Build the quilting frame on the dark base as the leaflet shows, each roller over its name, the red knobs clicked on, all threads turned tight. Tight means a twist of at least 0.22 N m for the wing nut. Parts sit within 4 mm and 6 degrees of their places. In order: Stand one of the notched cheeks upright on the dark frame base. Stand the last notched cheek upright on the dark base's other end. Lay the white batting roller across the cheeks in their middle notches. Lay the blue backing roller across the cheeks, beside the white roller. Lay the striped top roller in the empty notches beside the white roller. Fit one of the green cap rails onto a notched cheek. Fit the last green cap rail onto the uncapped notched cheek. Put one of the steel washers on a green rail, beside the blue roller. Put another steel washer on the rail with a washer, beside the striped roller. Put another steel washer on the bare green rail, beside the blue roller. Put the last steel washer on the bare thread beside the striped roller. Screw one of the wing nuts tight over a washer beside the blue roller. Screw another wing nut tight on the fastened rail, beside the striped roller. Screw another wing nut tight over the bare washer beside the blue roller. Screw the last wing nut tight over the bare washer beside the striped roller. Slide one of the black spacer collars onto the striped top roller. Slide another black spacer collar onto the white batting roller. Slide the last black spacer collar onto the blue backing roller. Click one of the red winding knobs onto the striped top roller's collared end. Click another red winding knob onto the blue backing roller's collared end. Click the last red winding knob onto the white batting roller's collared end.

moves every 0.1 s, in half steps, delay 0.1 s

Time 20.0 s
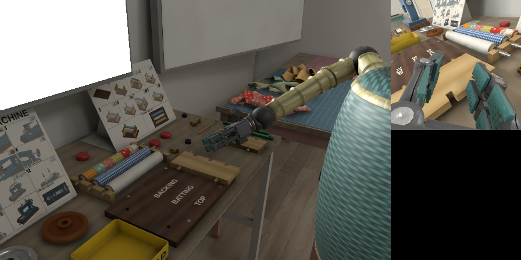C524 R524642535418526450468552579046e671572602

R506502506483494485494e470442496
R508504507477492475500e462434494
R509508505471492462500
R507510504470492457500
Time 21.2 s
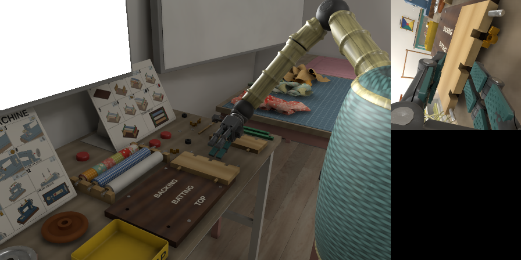C524 R527649537452535419516594531040e628533591

R497508494500500500500
hold
hold
R493506489
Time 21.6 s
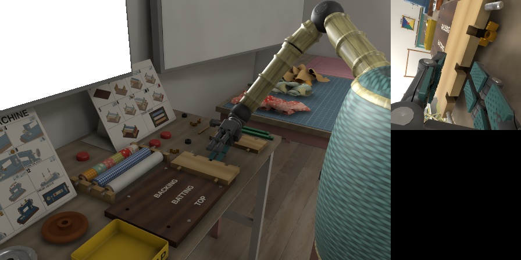C524 R527652535453534418517594530040e625535592

R488512481e480506498
R487512479
R489508480
R489506482
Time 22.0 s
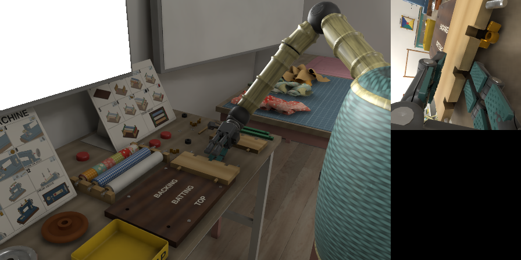C524 R524654532453534418517594530040e621537591

R490506485
R494504490
hold
hold
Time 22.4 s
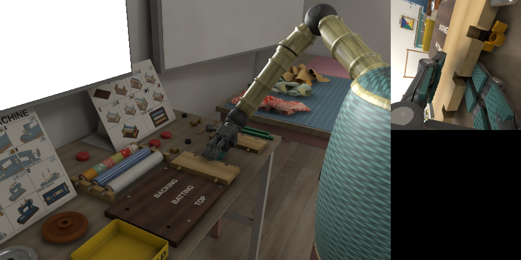C524 R523655529453534418517594530041e619538592

R500500500500500500484
hold
R501498498
hold
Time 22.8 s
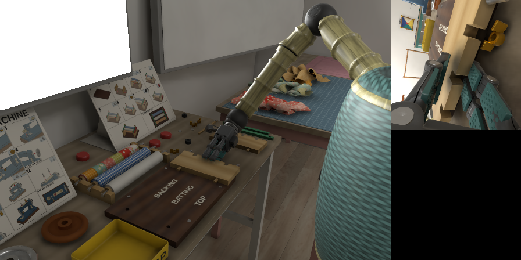C524 R523655529453534418517594530025e619538592

hold
R498496499
R498492499
hold
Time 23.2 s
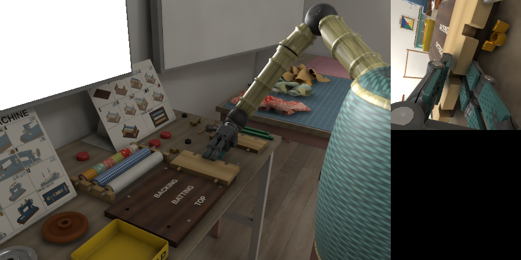C524 R523654529453534418517594530025e620538591

hold
hold
hold
R499488497
R500478496500500500493
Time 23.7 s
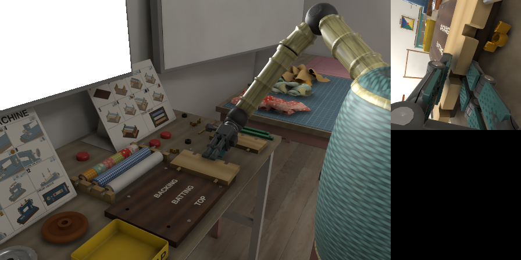C524 R523654529453534418517594530025e620538591

R499472495
R497470494500500500490
R496470495
R498474496
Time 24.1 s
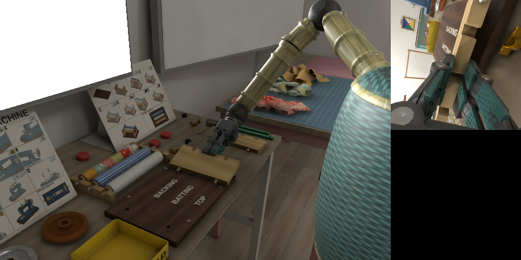C524 R522647528453534419517594530018e622533590

R499482497e521504508
R499492497500500500490e538530522
Re544548528
Re547550527
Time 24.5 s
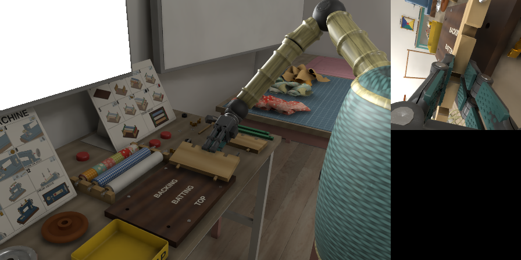C524 R522645527454535419518594530018e628537593

Re543548525
R500496500e538550522
Re539548520
Re536550518
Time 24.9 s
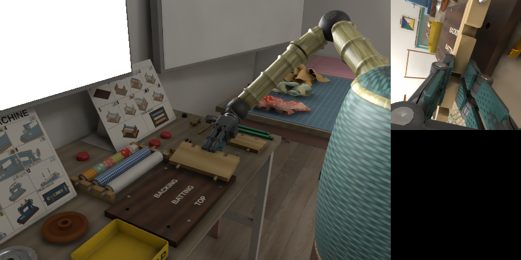C524 R522645528454535419518594530018e637547598

Re537548517
Re533548515
Re531548514
R500494500e531536511
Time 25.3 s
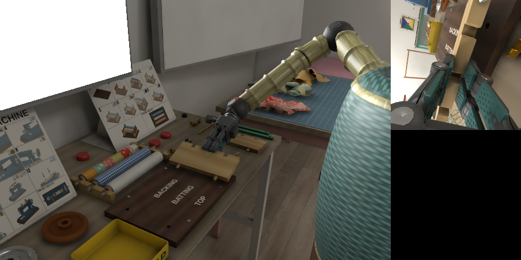C524 R522645528454535419518594530018e644556601

R500484500
R499476495
R493478484505500499500
R485480470513500494500
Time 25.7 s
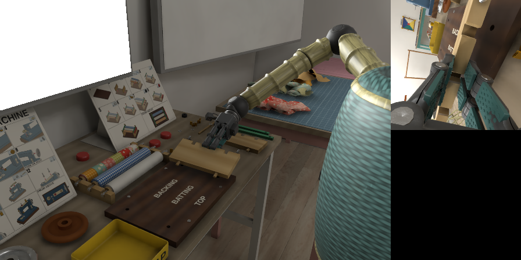C524 R521641526454537419518593532018e645555601

R477474456518500489500
R470466441522500485500e428398460
R462460429532500481500e413378442
R459456420535500479500e404368423
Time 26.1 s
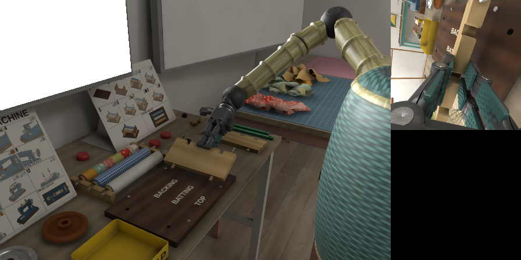C524 R515635514459556428528583548018e630533592

R459456420534500481500e404372407
R461460424532500481500e406380394
R462466427532500481500e407390386
R462474427532500481500e408404377
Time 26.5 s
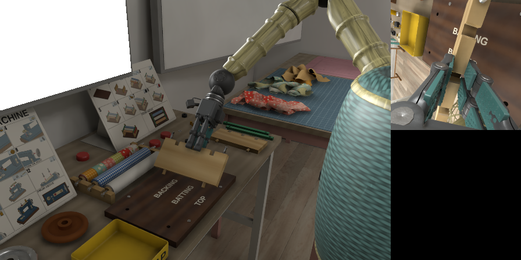C524 R506626498469578446539562568018e609506568

R463482425532500481500e411418371
R462488427532500481500e413436368
R460492426532500481500e414452369
R459498420534500481500e412470370
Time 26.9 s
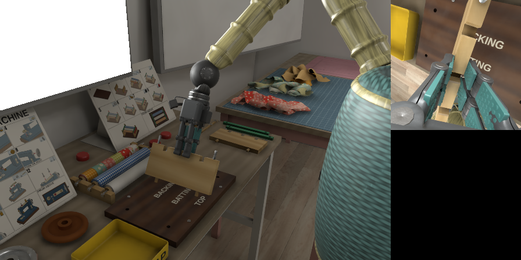C524 R497624481482593467547537580018e589490538

R456502416537500480500e410486373
R459502423533500482500e420496379
R466502436527500486500e434504394
R476498454520500489500e454508424
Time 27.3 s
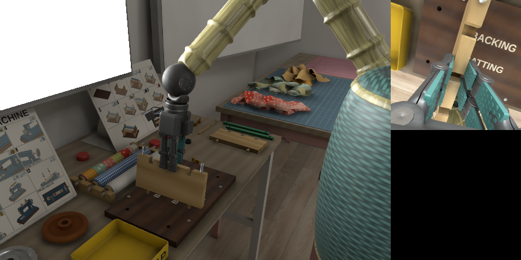C524 R488624465496600493550508586018e571489511

R484498468514500492500
R492500482506500497500
hold
R502498501500500500500
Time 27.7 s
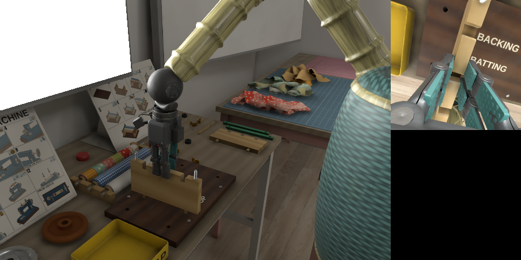C524 R486625460500600500550500587018e567489503

hold
hold
hold
hold
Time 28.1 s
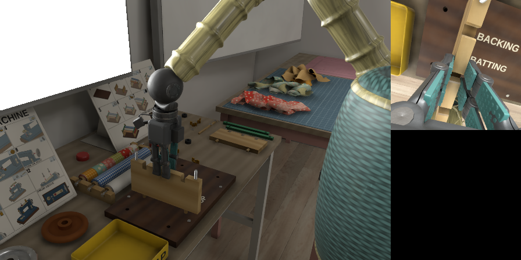C524 R486624460500600500550500587018e567489503

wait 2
R487500490501500498500
R471504478503500499500
R456508465504502500500
R451508457e460524458
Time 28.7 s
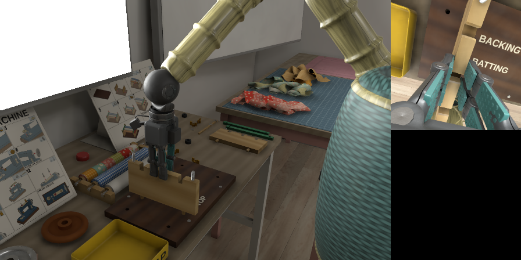C524 R482625457501600501550499587018e562492498

R463512469502500501500e468524472
R480518483e478518482
R492512493e488510493
R498502499502500501500e497502498
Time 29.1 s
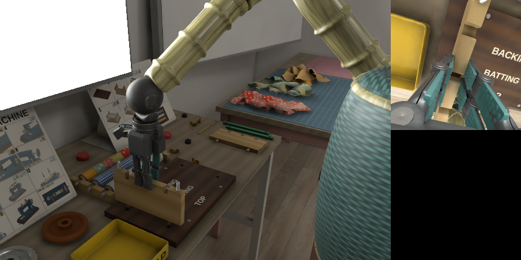C524 R475629451501600502550498586018e557496494

hold
hold
hold
R501500498
R499504497497500501500
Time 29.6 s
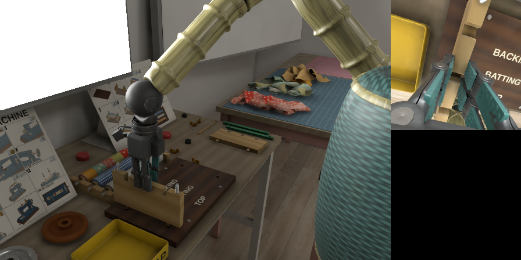C524 R475629451500600503550497586018e557496493

R501506498
R502508501
R501508498
R501508498
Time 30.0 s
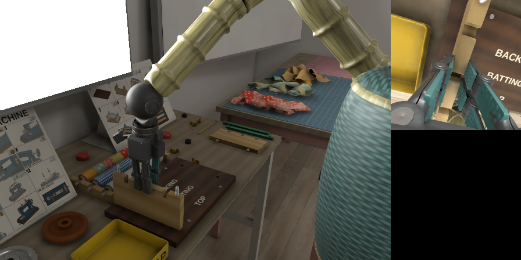C524 R475631451500600502550498586018e556497494

R500508500
R500508500
R500506500
R501506498
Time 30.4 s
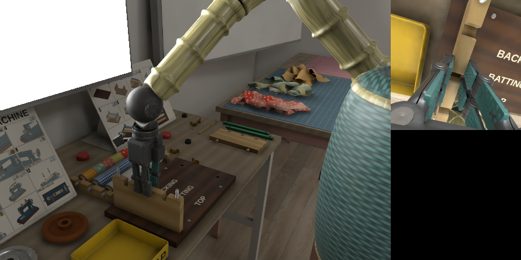C524 R474633451500600502550498586018e555498493

R501508498
R500510500
R500498500
hold
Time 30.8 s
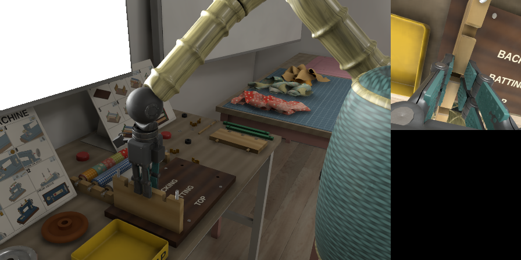C524 R474634451500600502550498586018e555498493

hold
hold
hold
hold
R500500500500500500518
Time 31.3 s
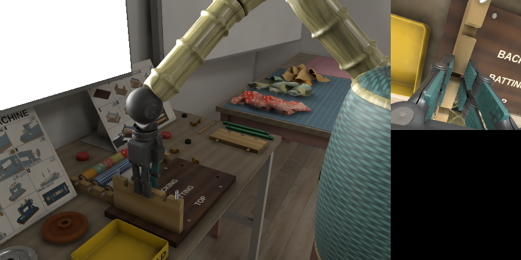C524 R474634451500600502550498586018e555498493

hold
hold
hold
hold
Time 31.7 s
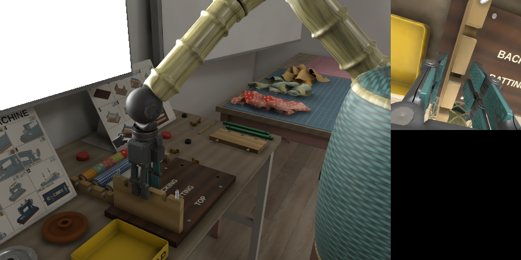C524 R474634451500600502550498586036e555498493

R503486499
R502468501
R508456514
R518452533
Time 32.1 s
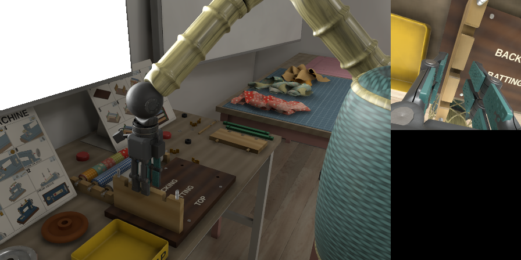C524 R475628452500600502550498586036e558495494

R534468561500502500500e543472549
R550494585500502500506e545476561
R560510595e548480565
R563512595498500499511
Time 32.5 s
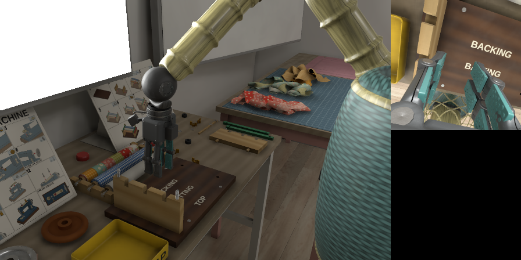C524 R485625469500600502551499586042e569489507

R563512595
R562512596501502498511e549486559
R562512596e551490560
R559512597500500500511e552492558
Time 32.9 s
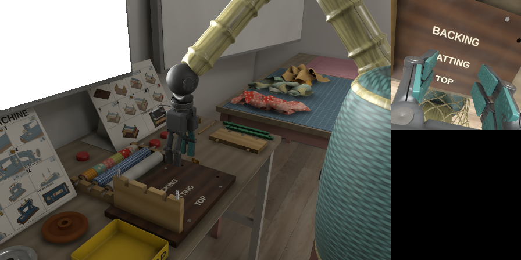C524 R499628490500600501552499586063e580487521

R559512597500500500500e553494556
R559512597501502498511e553498556
R557514596501502498500e553502556
R556514598500502500511e555504557
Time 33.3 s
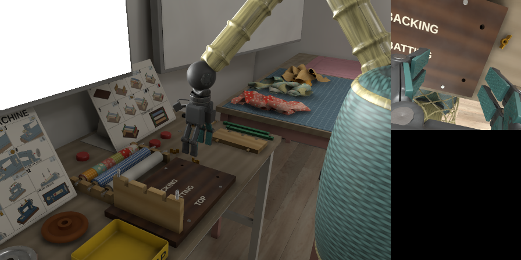C524 R512631512500600500552500585084e592486535

R556514598e557506557
R557514596501502498511e559508553
R556514598e560510551
R555512599503500499509e561512550
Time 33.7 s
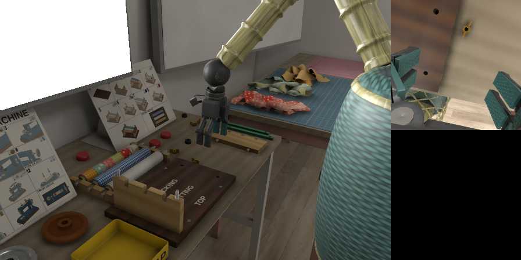C524 R525634534500600500553500585104e606488548

R556512598
R556510598500502500500
R555510599e567518548
R555510599e566522546
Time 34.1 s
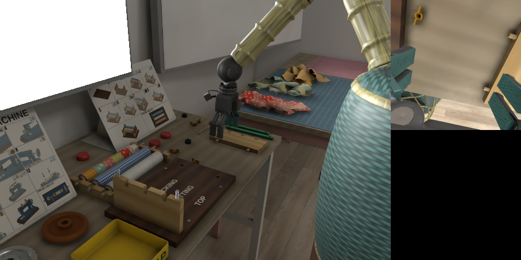C524 R538637556500600499554501584112e621492560

R555510599e566522541
R556508598e567524537
R552508590e560522533
R546508580e549522527
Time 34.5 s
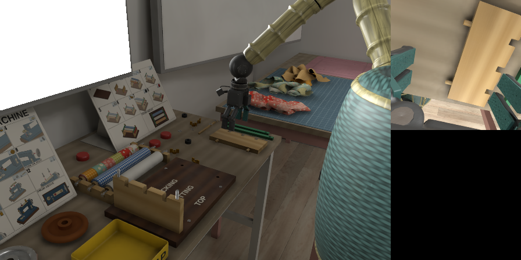C524 R550640577500600499554501584112e637498569

R528514556e525516517
R513524526e497512510
R502520508e488506505
Re491502499
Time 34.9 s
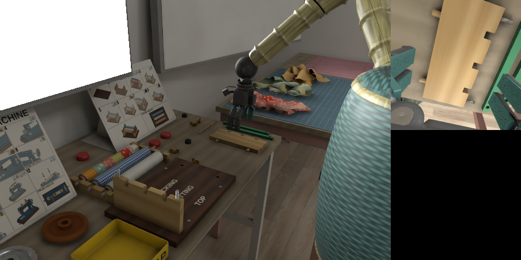C524 R554644585500600499554501584112e640502572

hold
hold
R500500500
hold
R501504498
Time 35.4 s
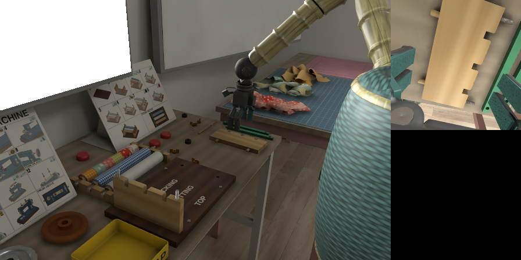C524 R555644585500600500554500584112e639502572

R498516499
R498532499
R497548501
R497554501e466524515
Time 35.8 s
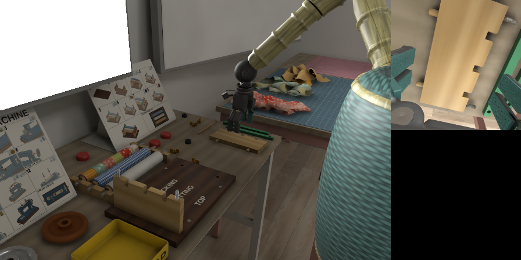C524 R554649585500600500554500584112e634504573

R498552499e470524515
R501544498e472520512
R501534498e479514508
R500526500e483512506
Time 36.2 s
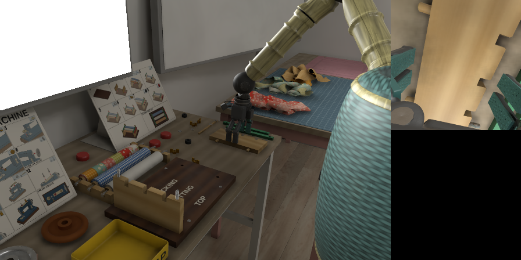C524 R554660585500600500554500584112e628509576

R500514500e489506503
Re497500501
hold
R501498498500500500476
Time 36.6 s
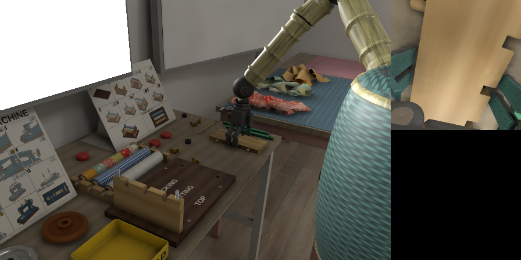C524 R554663585500600500554500584112e627509577

hold
hold
hold
hold
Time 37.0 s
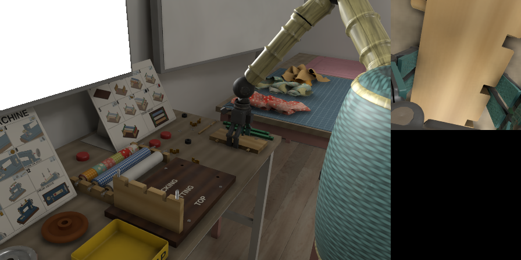C524 R554663585500600500554500584100e627509577

hold
R498482499
R493466492
R480464463e495478481
R465474433500498500500e463476472
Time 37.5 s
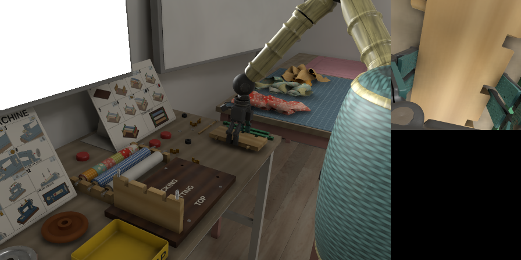C524 R553658582500600500554500584100e628506574

R449482412e439474462
R442486401500496500500e427476458
R441488398e427478455
R441486398500496500500e429482454
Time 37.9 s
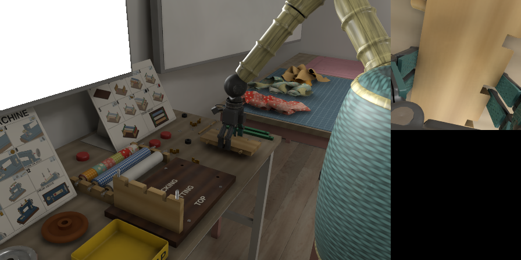C524 R541655561501600501552499585100e612500564

R441486398e431484451
R442488397e431488451
R442494397497498501500
R445496401
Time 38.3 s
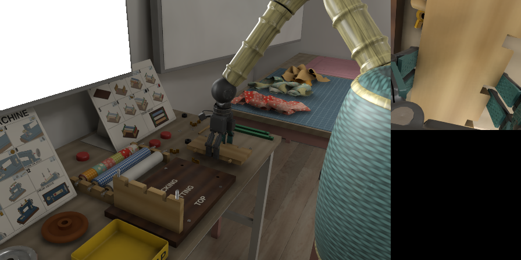C524 R528653539501600501551499586100e596497552

R450496411
R457496424e451498457
R469500442e463504472
R480506463e473506479
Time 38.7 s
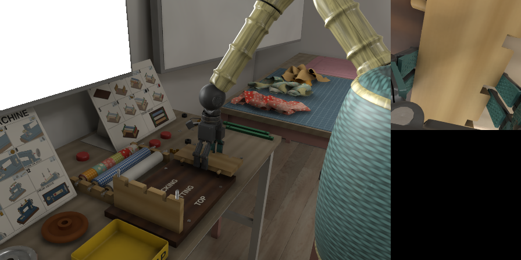C524 R519653522501600500550499586100e584496542

R488516481e477510489
R495522493e477514496
R500516500e488508500
Re497504501
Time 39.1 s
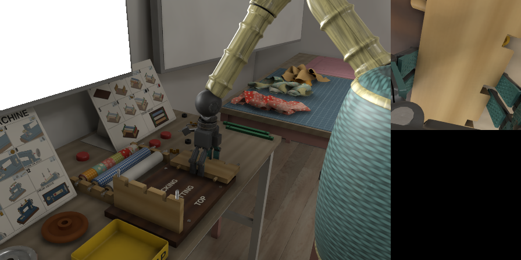C524 R517657519501600500550500586100e579498540

hold
hold
R498500499500500500512
hold
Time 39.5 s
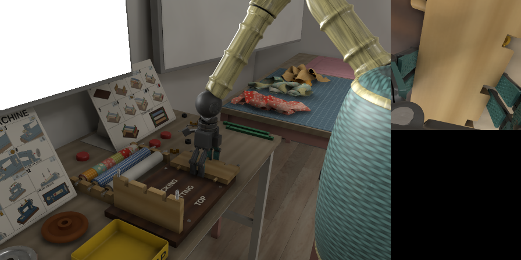C524 R517657519500600500550500586100e579498540

R500498500
hold
R501496498
R500482500
